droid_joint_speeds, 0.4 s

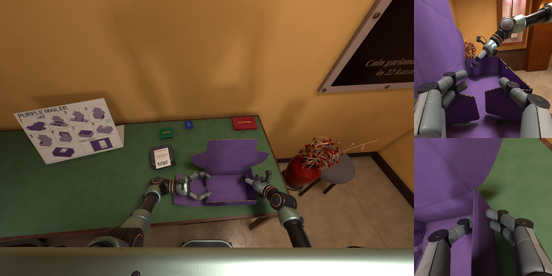R joints -20 8 97 36 -32 80, 453 -222 48, 71 27 -66, 3 -94 -35, 18, tips 0 -19 144, 12 13 144, -12 19 146. L joints 8 -1 47 89 -86 -43, 395 -5 88, 4 -100 -3, -99 -4 -14, 56, tips 0 37 145, 12 -36 146, -12 -35 147. Torso joints 883. Base. Head 0 53. Camera 122 -1 817, 60 0 -80, 0 -100 0

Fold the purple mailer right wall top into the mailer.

[-0.01, -0.20, 0.03, -0.74, 0.02, 0.12, 1.00, 0.000, 0.011, -0.004, 0.000, -0.010, -0.005, 0.000, -0.007, -0.003, -0.02, 0.00, 0.06, 0.00, 0.00, 0.04, 0.54, 0.000, -0.022, 0.000, 0.000, 0.004, 0.000, 0.000, 0.011, 0.001, 0.000, 0.000, 0.000, 0.000, 0.00, 0.00]
